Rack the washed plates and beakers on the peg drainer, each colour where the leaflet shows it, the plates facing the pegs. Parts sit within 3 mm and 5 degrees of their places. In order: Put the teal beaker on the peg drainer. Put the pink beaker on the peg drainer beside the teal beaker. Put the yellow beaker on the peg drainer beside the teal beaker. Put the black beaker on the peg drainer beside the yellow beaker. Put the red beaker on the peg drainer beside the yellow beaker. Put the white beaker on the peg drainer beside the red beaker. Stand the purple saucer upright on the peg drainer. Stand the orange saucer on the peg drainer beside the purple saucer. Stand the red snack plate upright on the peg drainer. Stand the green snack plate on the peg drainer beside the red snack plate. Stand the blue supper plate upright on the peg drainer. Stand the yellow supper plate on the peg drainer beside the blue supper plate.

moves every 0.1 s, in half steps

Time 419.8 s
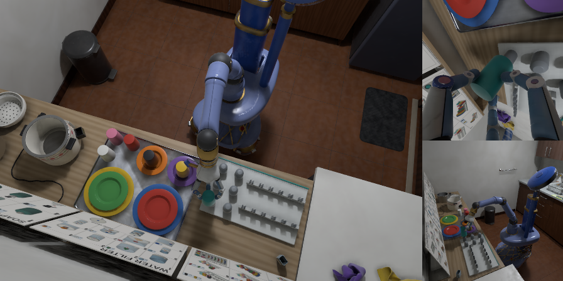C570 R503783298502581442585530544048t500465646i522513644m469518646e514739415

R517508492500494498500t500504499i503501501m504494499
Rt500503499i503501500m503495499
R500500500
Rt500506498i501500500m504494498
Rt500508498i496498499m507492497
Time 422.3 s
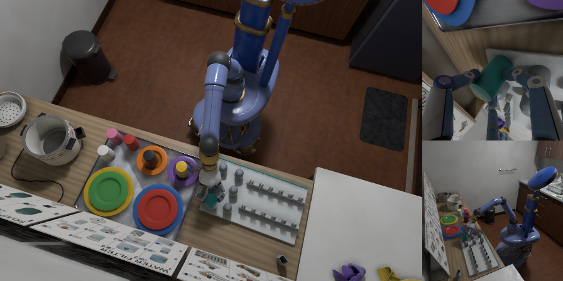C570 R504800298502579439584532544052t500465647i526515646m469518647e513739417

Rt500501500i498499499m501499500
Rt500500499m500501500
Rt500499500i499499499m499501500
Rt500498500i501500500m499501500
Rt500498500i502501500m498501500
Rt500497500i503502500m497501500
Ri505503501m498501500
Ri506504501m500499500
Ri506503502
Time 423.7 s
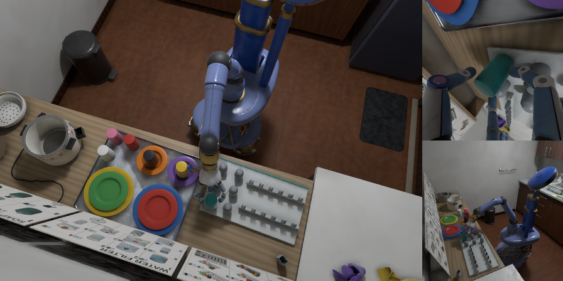C570 R504797298502579439584532544068t500458647i536521647m464521647e513739417

R499430512
R499422522
R498434532
R497454539
R500474530
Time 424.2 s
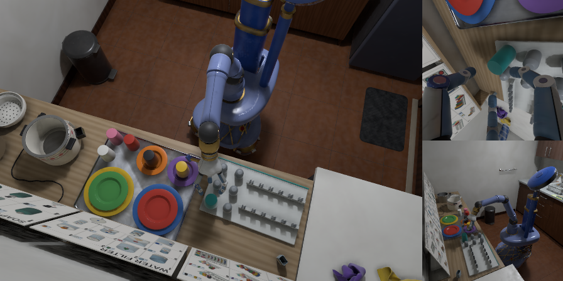C570 R504780305502579439584532544068t500458647i537521647m463521647e516735424

R500488516
hold
R500500502
hold
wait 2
R487498510500504500500t500499500i501501500m499501500
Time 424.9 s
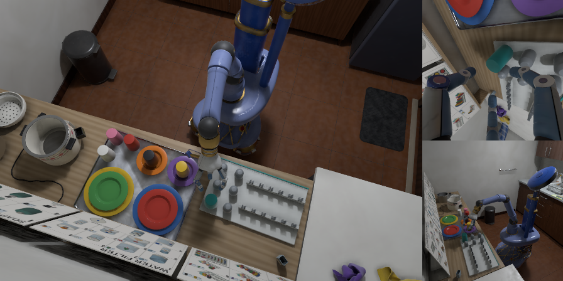C570 R504779307502579439584532544068t500458647i537521647m463521647e516734425

R470498522500508500500
R448496539500514500500
R432496551500520500500t500499500
R419498560500524500500
R413500565500526500500
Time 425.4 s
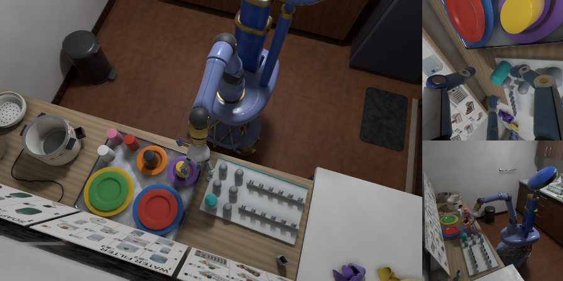C570 R489778318493579439589532531070t500457646i537522647m463522647e519731433

R412502567500526500500
R412502567500526500500
R411502565500526500500
R413502563500526500500
R413504565500526500500
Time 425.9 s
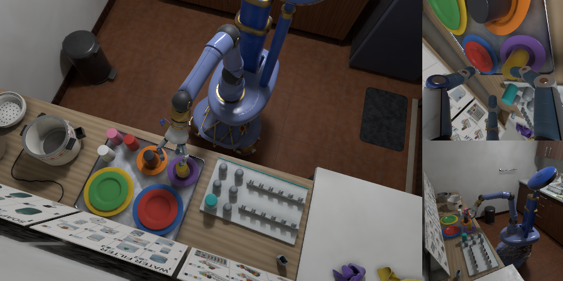C570 R464779336479578441594532509071t500457646i537522647m463522647e521729441

R411504565500526502500
R411504565500526502500
R413504565500528500500
R413504565500528500500
R411504565500526502500
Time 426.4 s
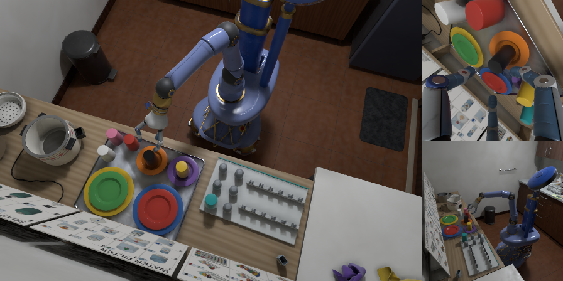C570 R440780353466578448594532485071t500457646i537522647m463522647e520729443

R411506563500526500500
R411506565500526500500
R411508565500526500500
R415506563500526502500
R426508554500524502500
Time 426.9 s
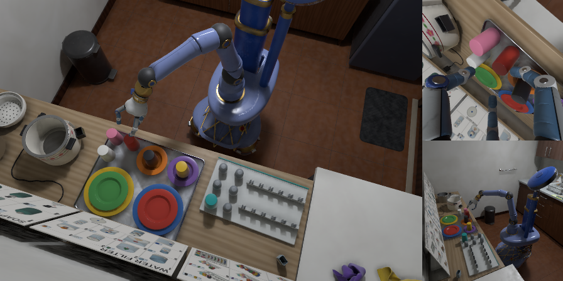C570 R416782371454578457588531464071t500457646i537522647m463522647e513731443

R443506543500518502500
R463504527500512500500
R482502514500506500500
hold
R500500500
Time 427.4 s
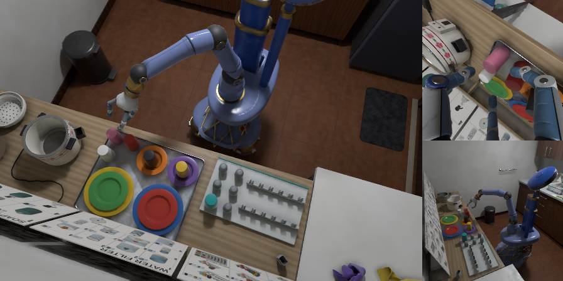C570 R407783378451578461584531456071t500457646i537522647m463522647e509732442

hold
hold
hold
R491506493498500502500
R482516486497500504500
R469528476495500507500
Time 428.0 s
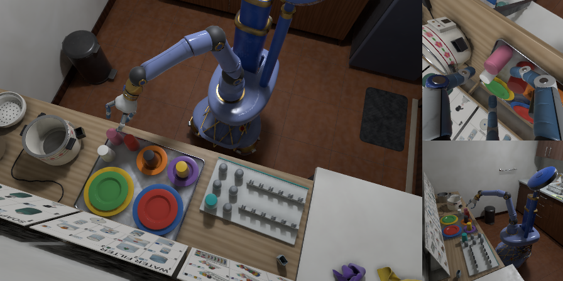C570 R404785376449576460583532455071t500457646i537522647m463522647e508732441

R460538469495500509500
R462550472495500509500
R473556481495500507500
R487556492
R496552497t500503500i498498500m502498500
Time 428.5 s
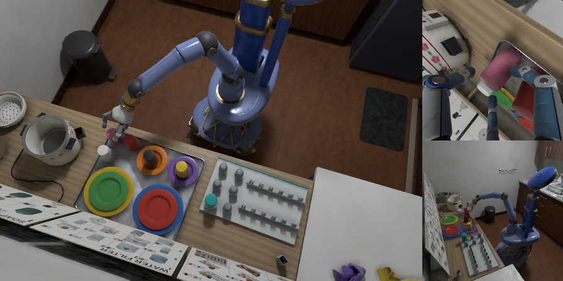C570 R397799370445572457582535454071t500457646i537522647m463522647e500736438

R500538500t500505500i496497500m504497500
R500524500m504497500
Rt500505500i496498500m505498500
R500504500t500505500i496498500m505498500
Rt500502500i499499500m501500500
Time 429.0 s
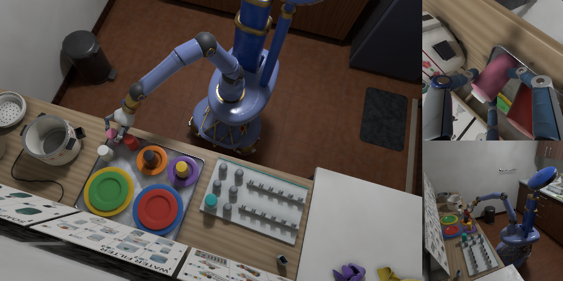C570 R397803370445572457582535454058t500464647i532519647m468519647e499736438

Rt500509498i488493497m512493497
Rt500520493i475485490m526485489
Rt500527489i467481483m533480482
Rt500523491i476486488m528483486
Rt500517494i490495496m521485490
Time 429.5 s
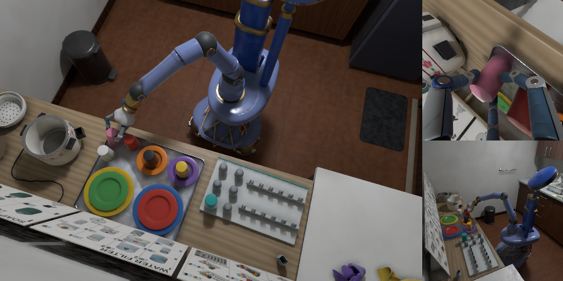C570 R397803370445572457582535454045t500466646i521512643m472518646e499736438

Rt500513496i499500501m515487494
Rt500510498i502502502m511488496
R500504498t500507498i506504503m507490497
R500496498t500506499i506504503m505490498
R500482500t500505499i501501500m504493498
R500456500500498500500
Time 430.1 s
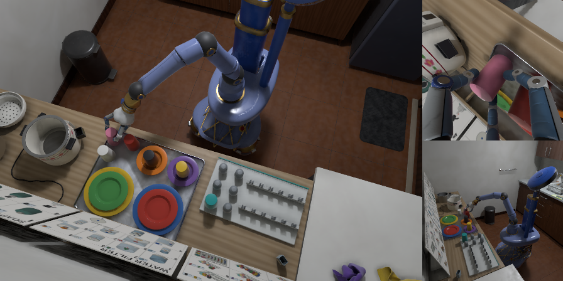C570 R397800370445572457582535454050t500464646i525515645m471517646e499736438

R502430500500494500500t500507498i497498498m505492497
R509412495502488500500t500508498m506492498
R519406488502484500500
R539414475502484500500t500509498i498499500m506491498
R560426460502482498500t500508498
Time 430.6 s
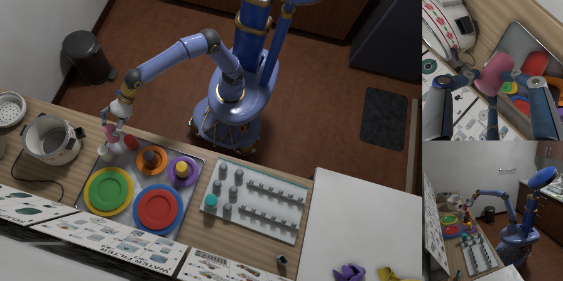C570 R402780367450573453586535463048t500465646i523513644m471517646e503734440

R574442450502482498500t500506499i500500501m505492498
R582454447502482500500t500504499i502501501m504494498
R590462442502482500500t500502499i504502501m503496499
R590466442502482498500t500502499i505503501m501497499
R590470442502482498500t500501500i505503501m501498500
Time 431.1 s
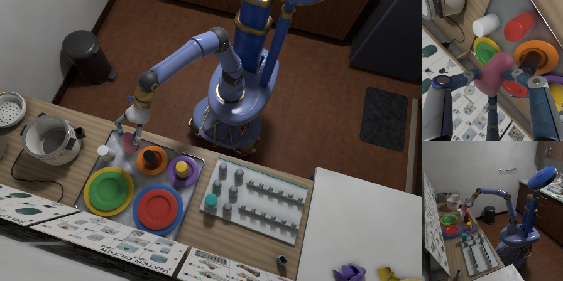C570 R427767351460574446592535480051t500464646i526515645m470518646e511732439

R592472442502482498500t500505499i501500500m504495499
R593474440502482498500t500508498i494496498m508492497
R593476440502482500500t500512496i489494496m512490495
R593480440504482500500t500510497i492495497m511490496
R591482440504480498500t500510497i496498499
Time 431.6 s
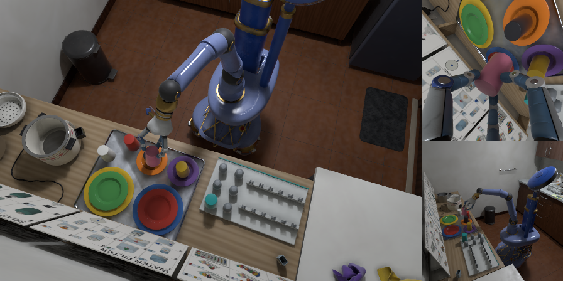C570 R450761337468576443593535494045t500466646i521512643m472518646e516731437

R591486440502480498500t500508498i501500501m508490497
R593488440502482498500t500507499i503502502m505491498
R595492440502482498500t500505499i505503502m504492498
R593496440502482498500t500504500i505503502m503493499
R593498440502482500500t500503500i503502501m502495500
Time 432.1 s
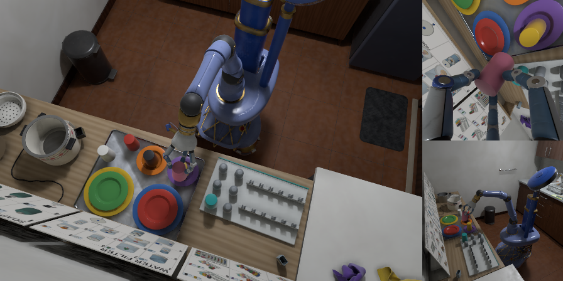C570 R478758319480578440593533513049t500465647i525515646m471518646e517732431

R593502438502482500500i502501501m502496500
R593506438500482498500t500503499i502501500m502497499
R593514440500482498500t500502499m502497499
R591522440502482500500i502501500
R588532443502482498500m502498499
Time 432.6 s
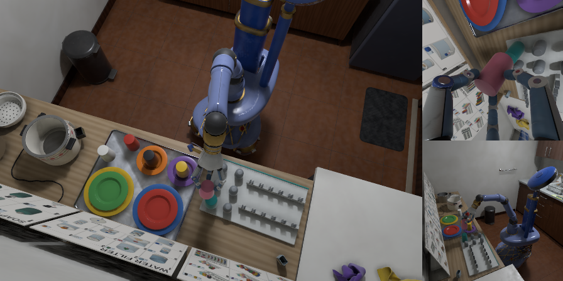C570 R501761304490579440591533527052t500465647i527516646m470518647e518737419

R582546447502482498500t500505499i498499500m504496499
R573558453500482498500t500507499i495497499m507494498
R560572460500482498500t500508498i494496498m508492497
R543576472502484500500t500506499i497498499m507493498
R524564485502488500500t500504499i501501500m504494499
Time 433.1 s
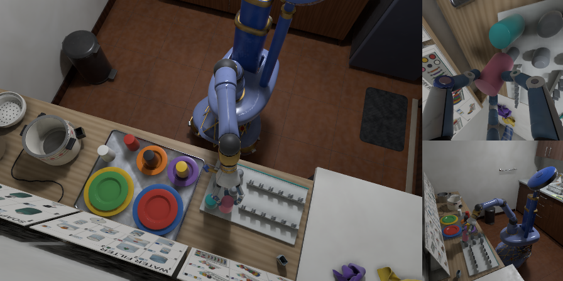C570 R520780292501581441585531543047t500466647i523513645m471519646e519741410

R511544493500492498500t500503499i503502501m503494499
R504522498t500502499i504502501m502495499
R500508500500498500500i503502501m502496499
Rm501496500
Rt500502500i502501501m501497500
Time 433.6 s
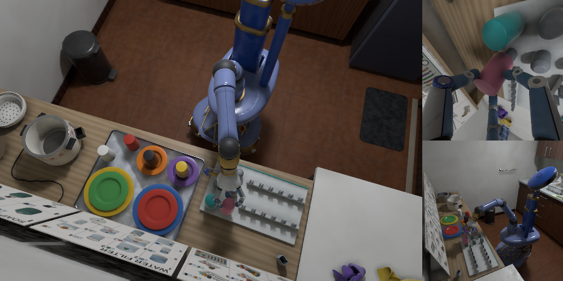C570 R521784291503581441584531545051t500465646i527515646m470518647e518741410

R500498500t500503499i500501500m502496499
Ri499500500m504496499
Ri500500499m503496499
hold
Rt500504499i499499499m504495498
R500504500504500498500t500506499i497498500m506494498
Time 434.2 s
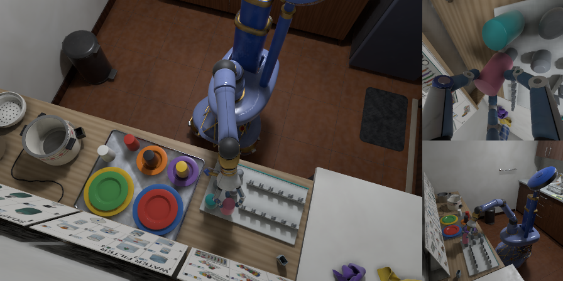C570 R521784291503581441584531545051t500465646i527516645m470518647e518742410

R502510500508500497500t500508498i494497499m509492497
R502526500508500497500i495497499
R500540502508500497500t500506499i498499500m506493498
R500548502t500504499i502501500m503493498
R500548500t500503500i504502501m502494499
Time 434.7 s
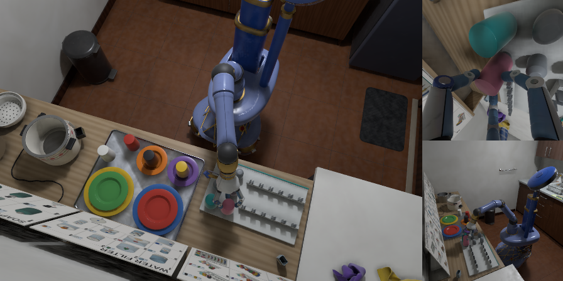C570 R521793291505584446584525547047t500466646i523513645m471518647e517744407

R500532500i504502501m501495499
R498518500t500502499i504502501m501496499
Rm501497499
Rt500502499
Rt500504499i499500500m504496499
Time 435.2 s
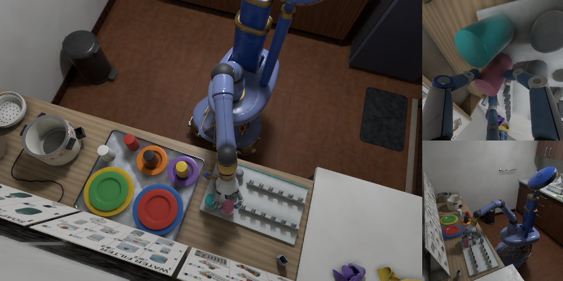C570 R521797291505584446584526547052t500465646i527516646m470518647e516744407

Rt500507499i495497499m508494498
Rt500510498i492495498m512492497
Rt500509498m510492497
Rt500505498i498499499m505493498
R500500500t500501499i501501500m501497499
Rt500499500i503502501m499500500
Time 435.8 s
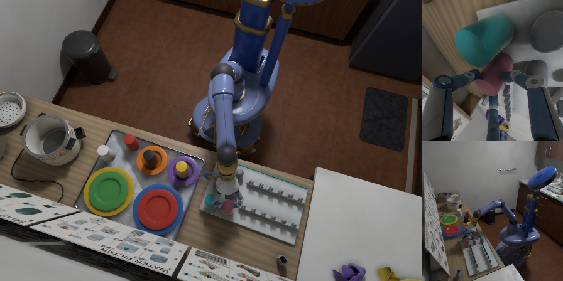C570 R521797291505584446584526547047t500466646i523513645m472519647e516744407

Rt500499500i504502501m498500500
Rt500498500i504502501m498501500
Rt500497500i504502500m497501500
Rt500496500i504502500m496501500
Rt500498500i505503500m498500500
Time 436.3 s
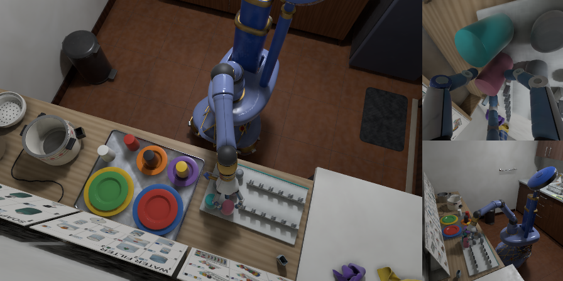C570 R521797291505584446584526547057t500461646i528516646m467520647e516744407

Ri505503501m498500500
Ri504503501m499499500
Rt500498500i505503501m497501500
R500494500t500496500i505503500m497501500
R500484500
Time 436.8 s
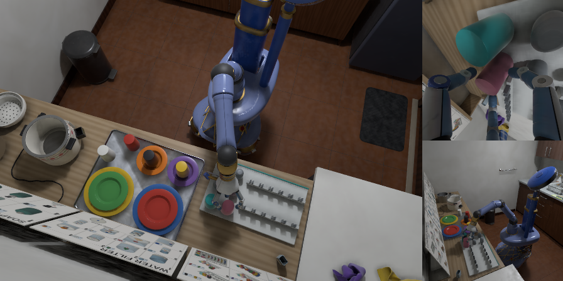C570 R521797291505584446584526547065t500459646i535520647m465521647e516744407

R502466500t500498500m498501500
R500446502
R499430512
R499422522
R498434534
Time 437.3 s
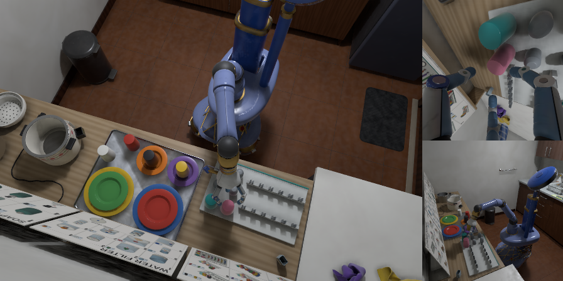C570 R521780295505584446585526547069t500458646i537521646m463521647e518742408

R499454538
R498474531
R500488516502500500500
hold
hold
hold
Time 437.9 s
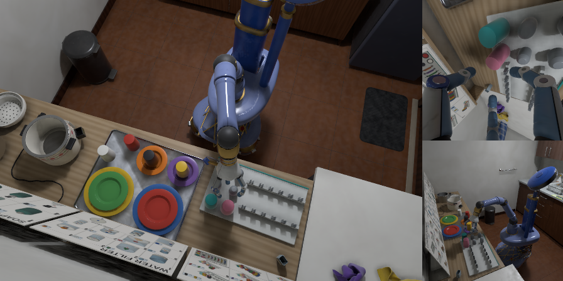C570 R521775300505584446585525547069t500458646i537521646m463521647e519739414

hold
hold
R491498511500506500500t500499500i501500500m499500500
R479498525498512502500
R463498543496522502500
R452500554496532502500
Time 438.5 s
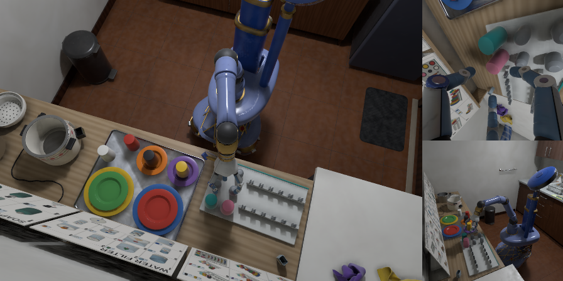C570 R518775304501584445587526541070t500457646i537521646m463521647e520736420

R446502565496536502500
R442506570496538502500
R440508570496540502500
R440508570497540504500
R440510570497538504500
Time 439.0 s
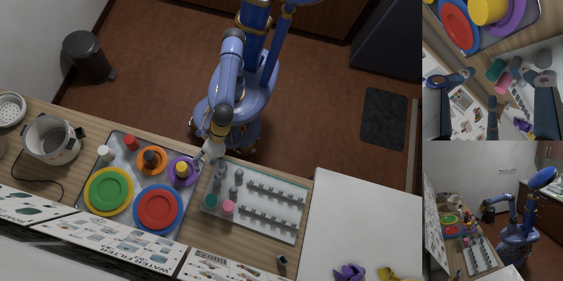C570 R502777321480581444595529508070t500457646i538521646m463521646e527729438

R440510568497538504500
R441512564498538502500
R447512559498536502500
R461512545498526502500
R475508529498516502500
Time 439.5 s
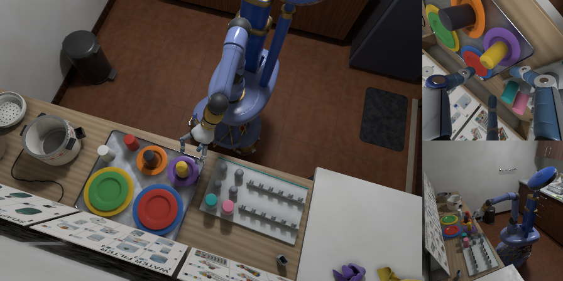C570 R486780338461578451592531476070t500457646i538521646m463521646e533728448

R488504514500510502500
hold
hold
hold
hold
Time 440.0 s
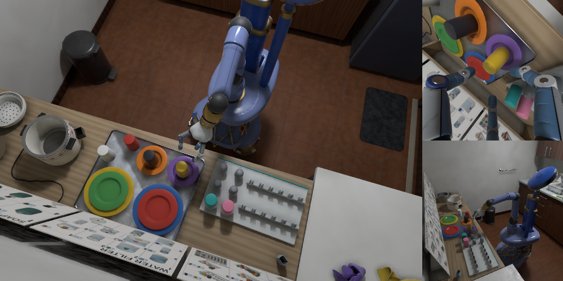C570 R484781341457577453590532470070t500457646i538521646m463521646e533728449

R493506491498500502500
R484514482
R472528471495498505500
R465538464493498507500
R470550466493500507500
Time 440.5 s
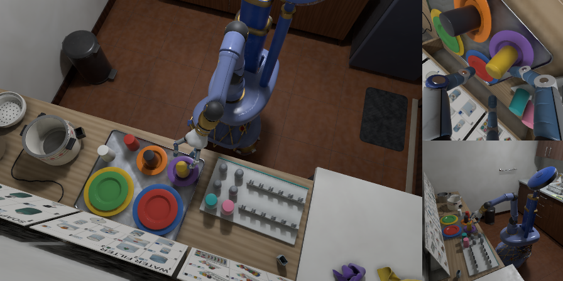C570 R478787334455574450589534470070t500457646i538521646m463521646e529728444

R477556475495500505500
R488556487
R496552497498500502500t500502500i498499500m502499500
R500538500t500505500i496498500m504498500
R500522500m504498500
